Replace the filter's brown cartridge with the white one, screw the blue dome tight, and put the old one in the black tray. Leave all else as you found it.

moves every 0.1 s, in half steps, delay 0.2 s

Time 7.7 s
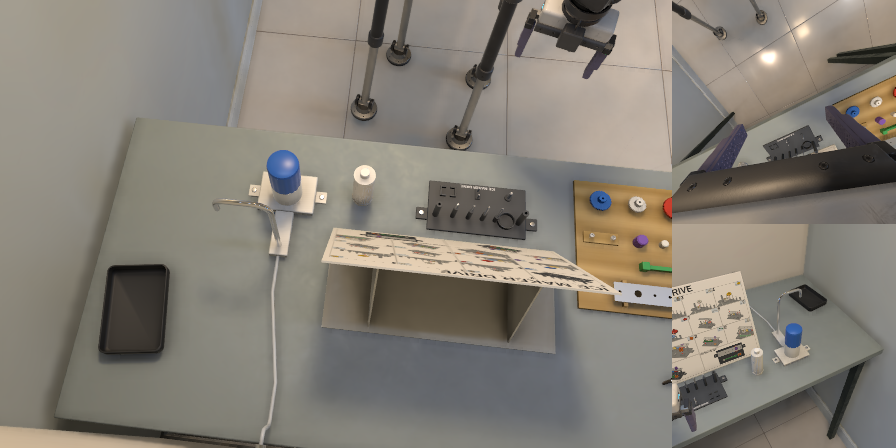C569 R603717404499600500592501462110e657683471

hold
B502498500
B506494501
B513488502
B520482502
B526477503
B531472504
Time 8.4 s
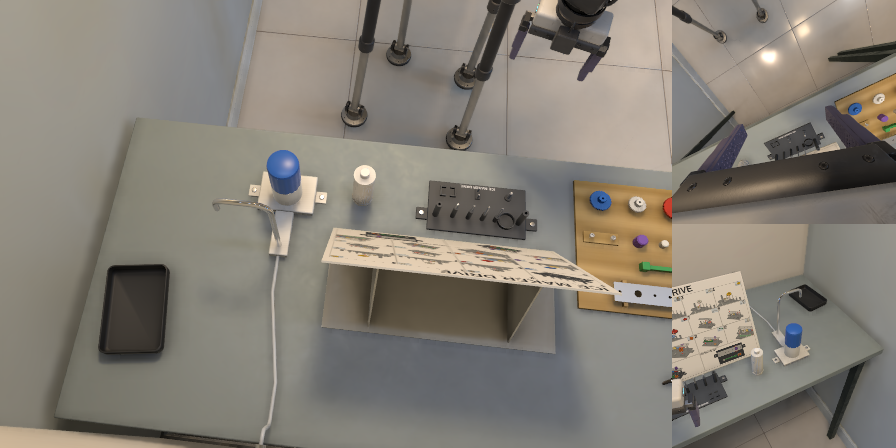C569 R599717402499600500592501462110e654683470

B536468504
B539465504
B542462505
B545460505
B546458505
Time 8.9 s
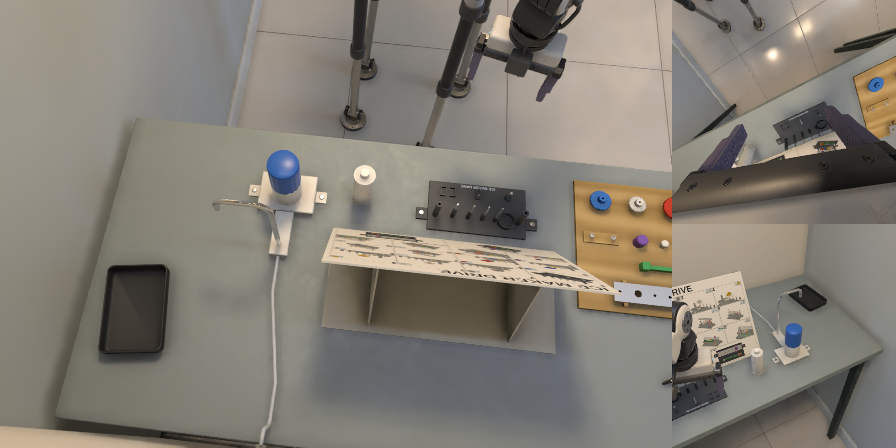C569 R579717391499600500593501463110e634683461

B546458506
B545459506
B543461505
B541464504
B537467504
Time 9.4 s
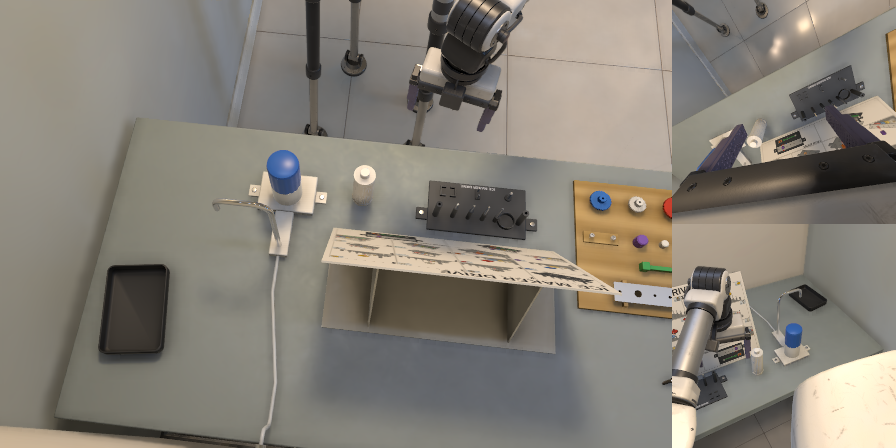C569 R552717376499600500594501465110e606683447

B533470504
B528475504
B522480503
B516485502
B510491501
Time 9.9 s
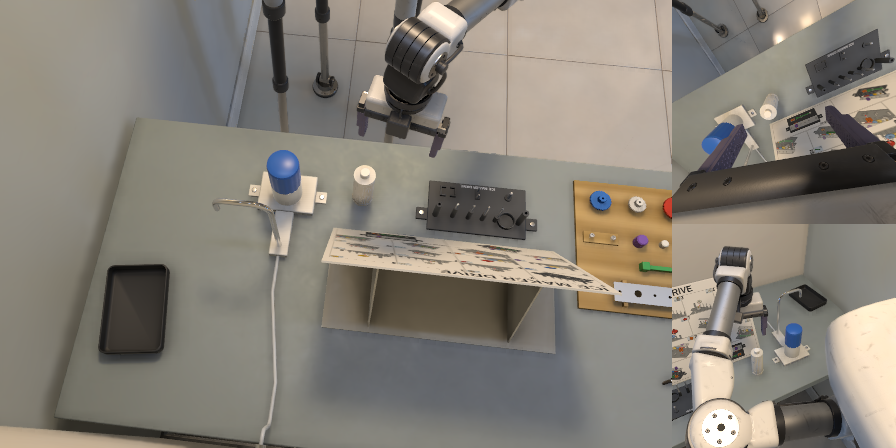C569 R532717365499600500594501467110e584683436

hold
hold
hold
hold
hold
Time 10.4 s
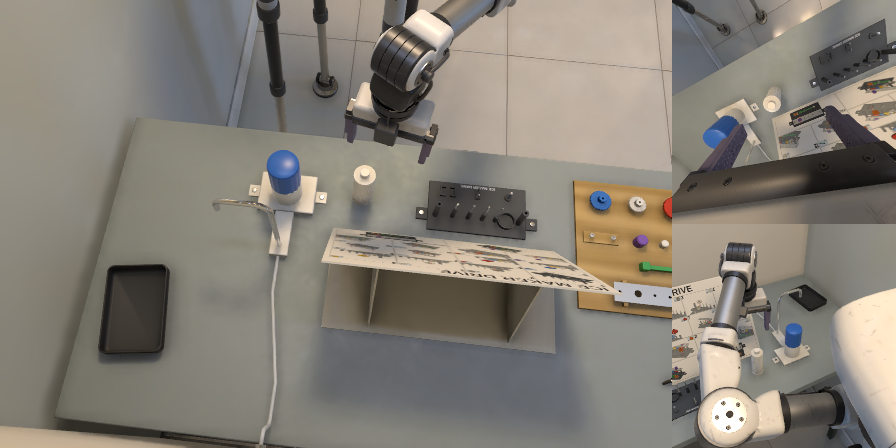C569 R529717363499600500594501467110e579683433

hold
hold
R480502501500504500500e494480497
R457504501500508500500e487462492
R433504502500514500500e482468475
R417504501500518500500
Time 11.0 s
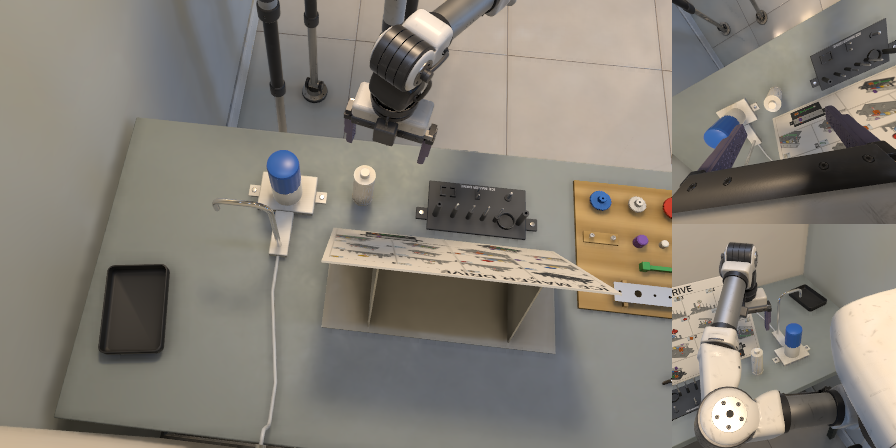C569 R527717363499600500594501466110e578681433

R407506502500518500500
R405506501500518500500
R405506501500520500500
R407508502498520500500
R413520502498520500500
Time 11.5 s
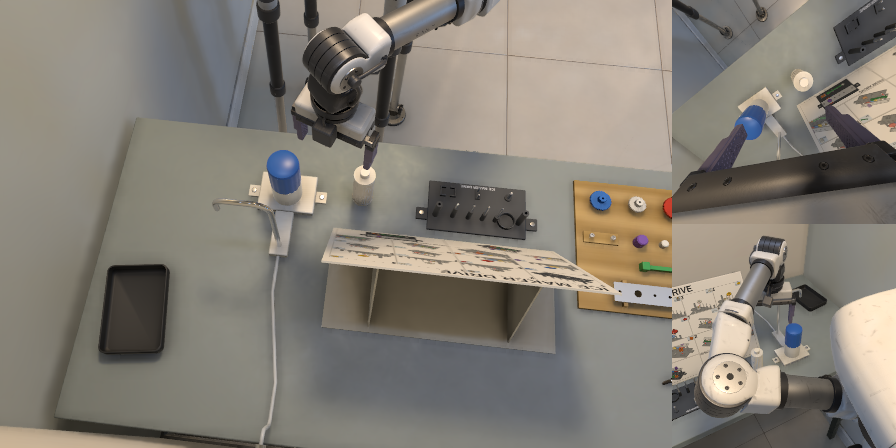C569 R505719363500600500588501452110e572676421

R425532500500518500500e464502448
R454540499500514500500e477508466
R482538499500508500500
R496524501500504502500
hold
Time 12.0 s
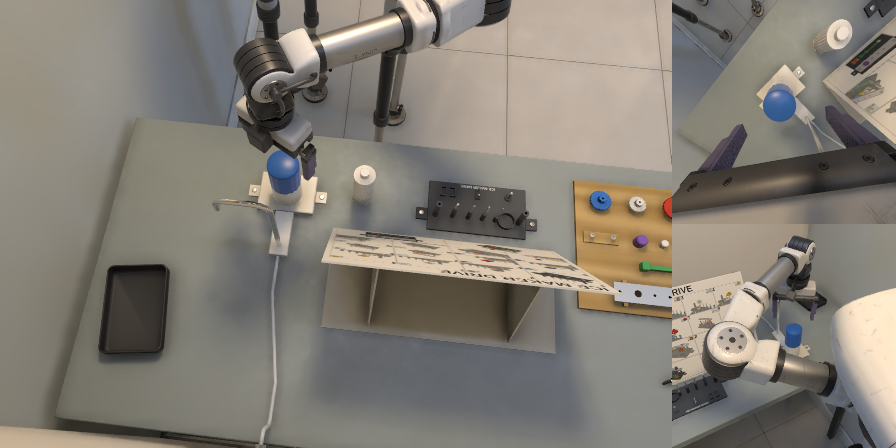C569 R485725363501600500578499438110e562676406

hold
hold
R503522507500506500475
R504548511500512500500
R503566509500514500500
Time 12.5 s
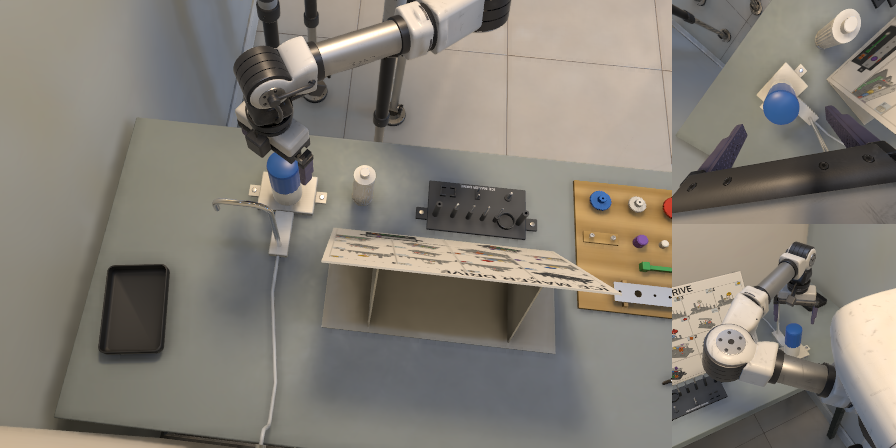C569 R484728363500600500577500436110e562677406

R501572504500512498500
R502566502500508498500
R500550502500506500460
R500528500500504500460
R500512500500502500460
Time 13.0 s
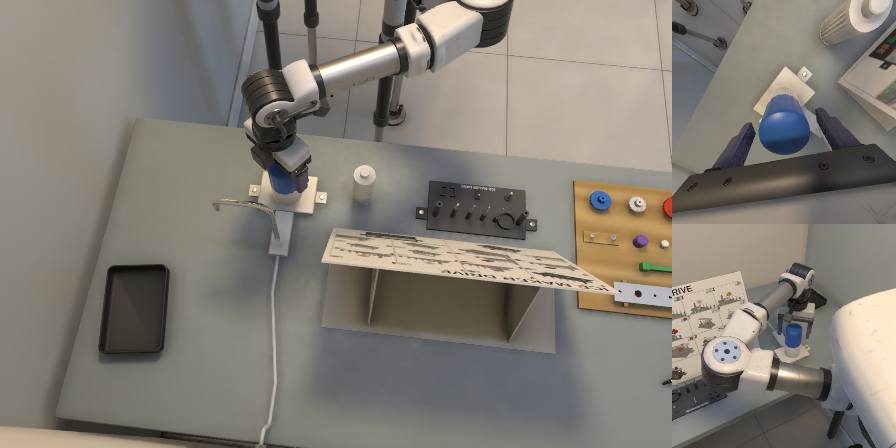C569 R484745365501600500570500429085e564686405

R500504500500502500460
R500504500500502500490
R500504500500500500490
R500504500500502500490
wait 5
R500504500500480500500
R500504500500454500500
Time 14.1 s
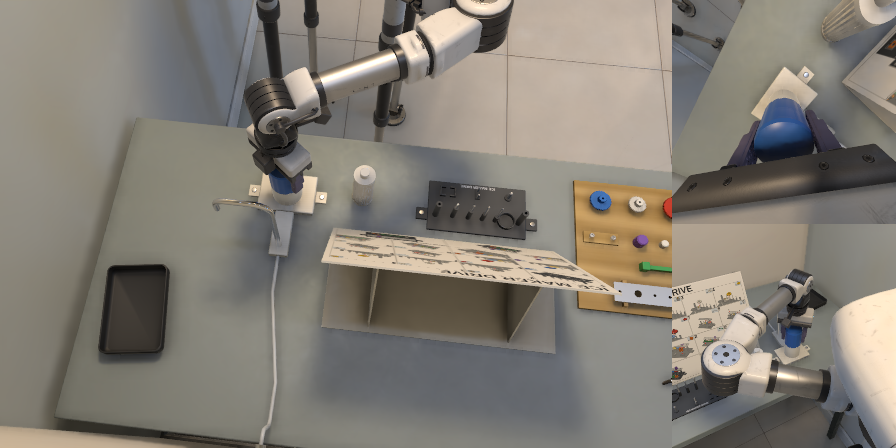C569 R484748365500600500569500427059e564688405

R500504500500424500500
R500504500498402502500
R500504500498394502500
R500504500498394502500
R500504500498394500500
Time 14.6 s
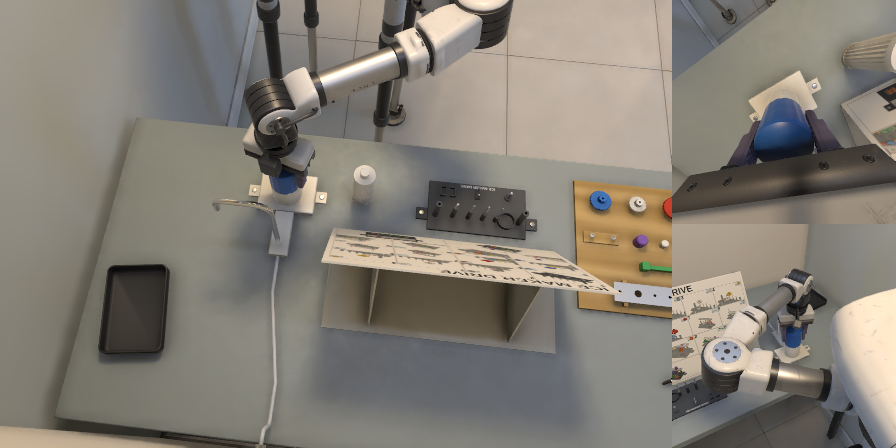C569 R485748365500600501595500469059e564685405

R500504500496394499500
R500504500496394499500
R500504500496394499500
R500504498496394499500
R498504498496394499500
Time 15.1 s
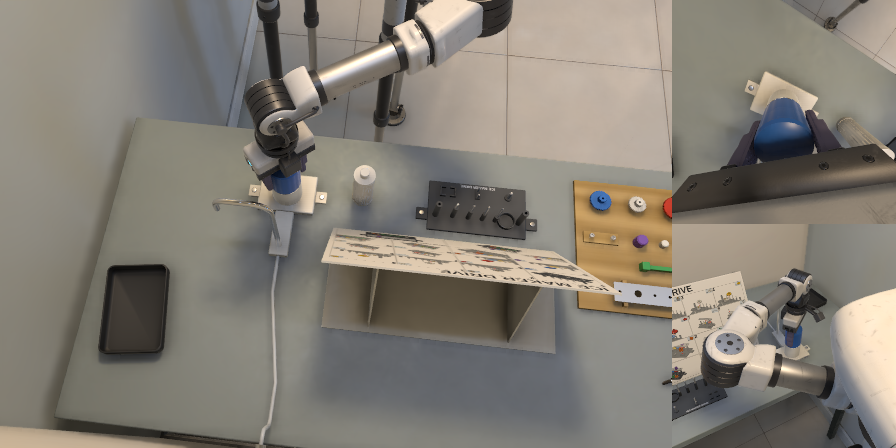C569 R485748365500600501579499561059e563679406

R498504498496394499500
R498504498496394497500e498494500
R498504498496394497500e500502498
R498504498496394497500
R500504498496394497500e498496500
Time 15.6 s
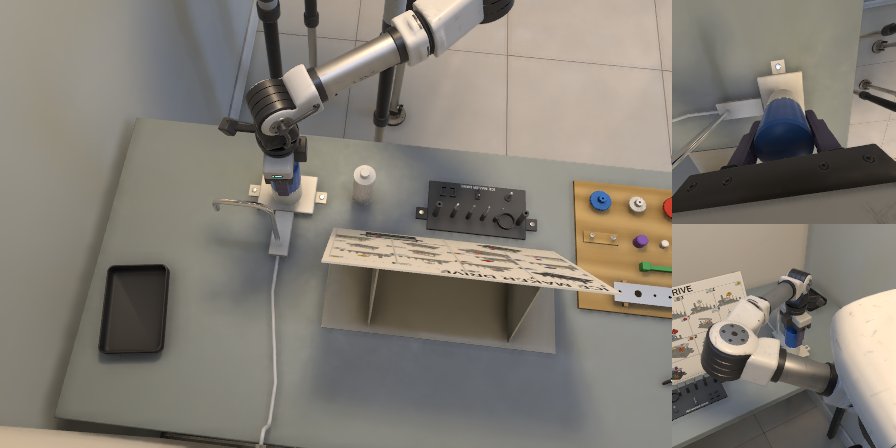C569 R485748365499600501494499600059e562675407

R501504496496394497500e502508498
R501504496496394497500
R501504496497394495500e494484499
R501504496497394495500e497506493
R501504496499394496500
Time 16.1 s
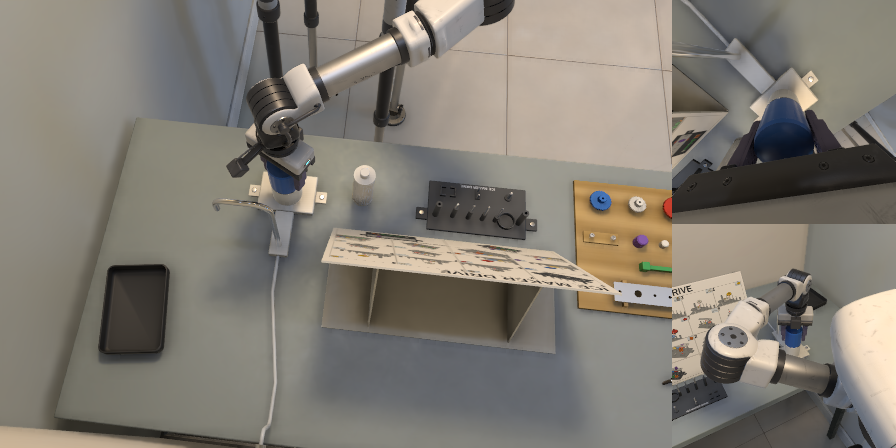C569 R484747365498600501414498551059e563674408

R501504496499394496500
R501504496499394496500e496492497
R501504496499394496500e501510494
R503504496498394498500
R502504498498392498500e492486499
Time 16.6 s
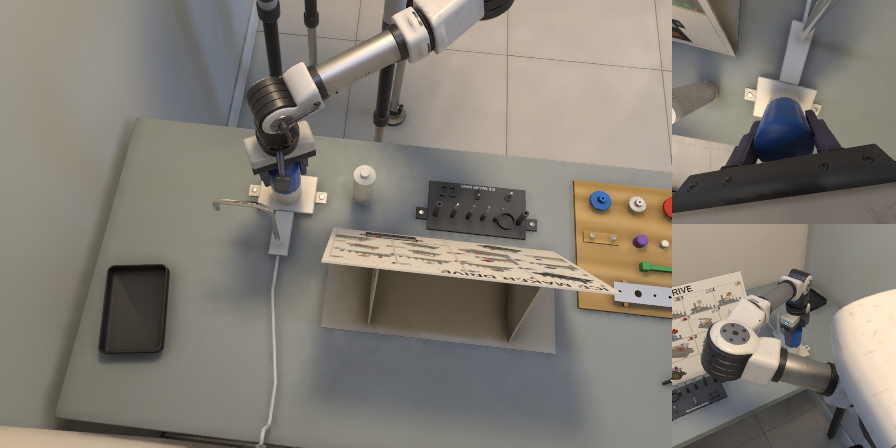C569 R484747365499600500409499458059e562674408

R502504498498396498500e497510493
R502504498500416498500
R502504498500438498500
R502504498500466498500
hold
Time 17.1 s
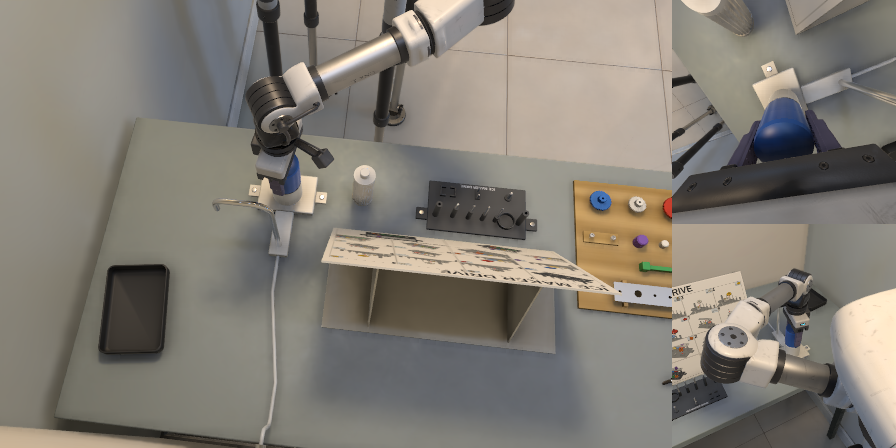C569 R484747365499600500478500402059e563675408

hold
R502504498500498498511
hold
hold
hold
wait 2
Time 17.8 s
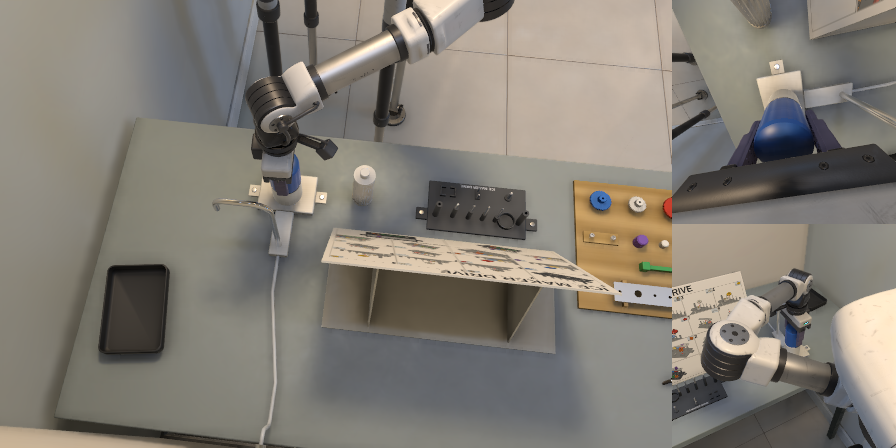C569 R484747365499600500493500400059e562673408

R500500500500502498500
R500500500500522498500
R500500500500546500500
R500500500500572500500
R500500500500592500500e507530495
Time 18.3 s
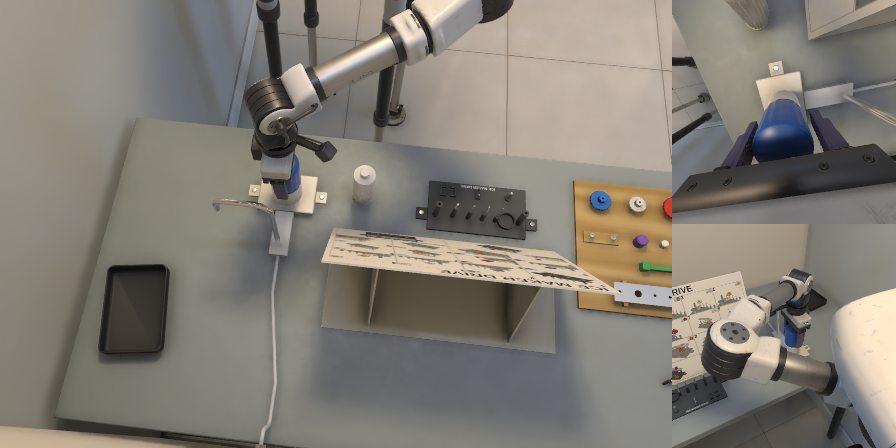C569 R485748365500600500486500401070e562674407

R498500500502602500500
R500500500502604500500
R500500500500604498500
R500500502500604498500
R500500502502604500500
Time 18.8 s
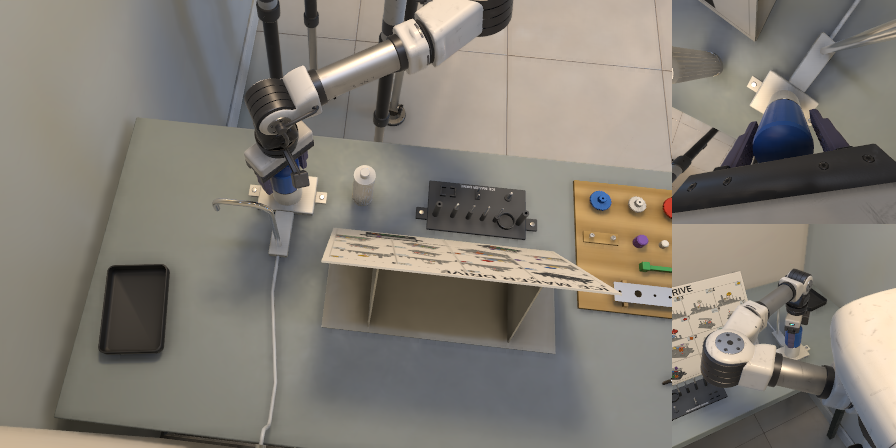C569 R485748365500600500418500443070e564680406

R500500500502604500500
R500500498500604500500
R498500500500604500500e503526496
R500500500502604498500
R500500500502604498500
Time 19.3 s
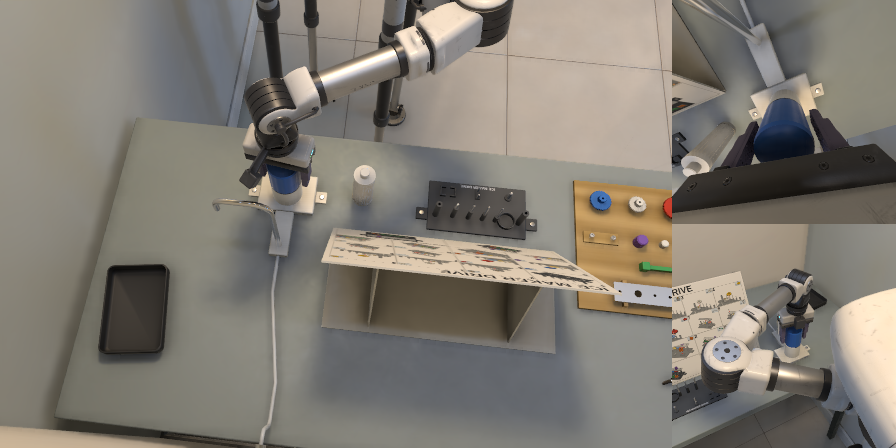C569 R485748365500600500407500537070e564685406

R500502500500604500500
R500502500500604500500
R500500500502604500500
R500500500502604500500
R500500500502604498500
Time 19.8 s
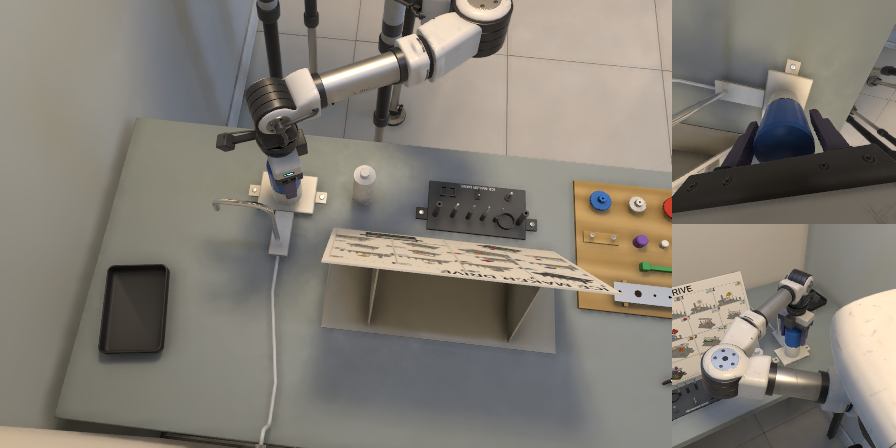C569 R485748365500600500478500598070e565691405

R500500500500604498500
R500500500500604500500
R500500500502604500500e500518498
R500500500502606498500
R500500500500602500500
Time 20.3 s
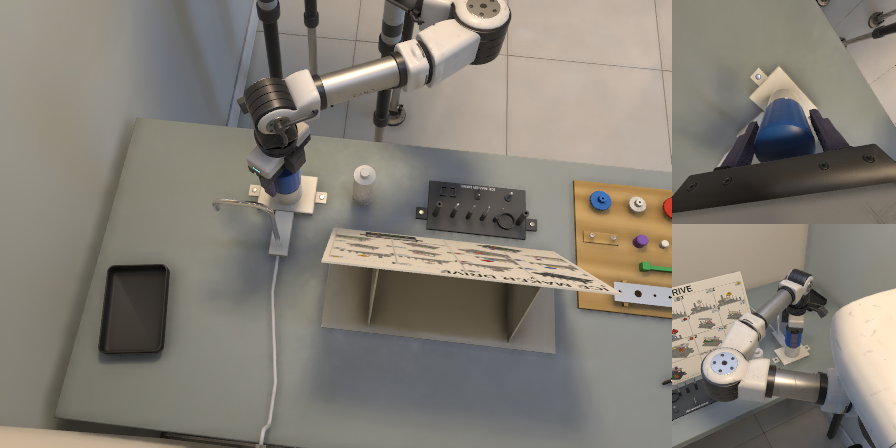C569 R484748365500600500569500573070e565695404

R500500500500582500500
R500500500500560500460
R500500500500536498460
R500500500500516498460
R500500500500506500460
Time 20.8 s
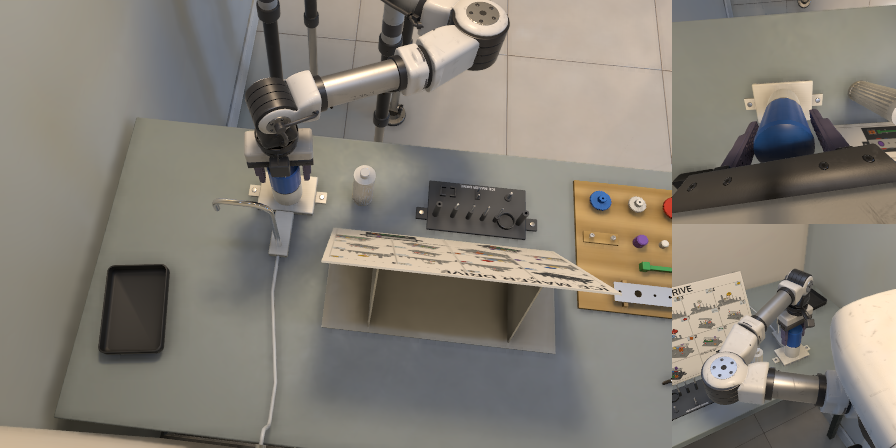C569 R484748365500600500600500499070e565698404

R500500500500502500490
R500500500500500500490
R500500500500500500490
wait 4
R500500500500476500500
R500500500500450500500
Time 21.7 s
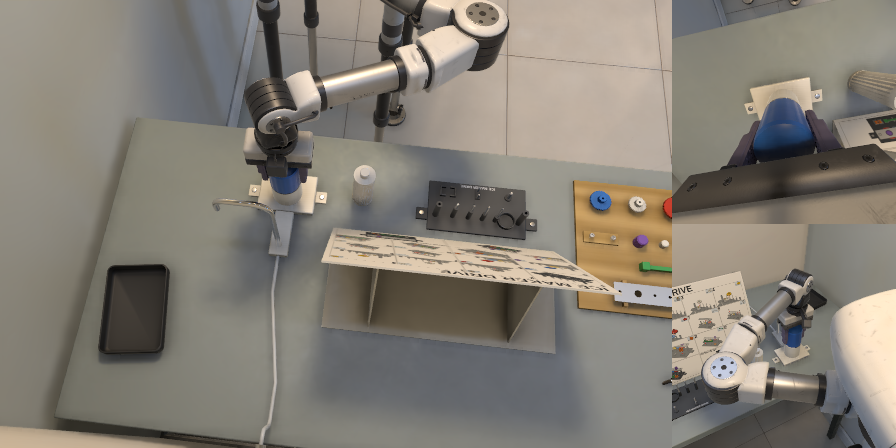C569 R485748365500600500600500491059e565698404

R500500500500422500500e500496500
R500500500500402502500
R500500500498392502500
R500500500498390502500
R500500500498390502500
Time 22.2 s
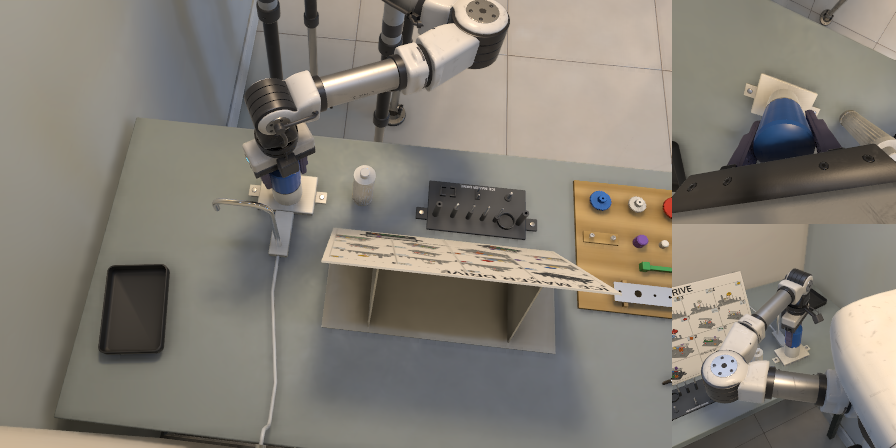C569 R485748365500600501585499553059e565696404

R500500500496390499500e502492502
R500500500496390499500
R500500500496390499500
R500500500496390499500
R500500498496390499500
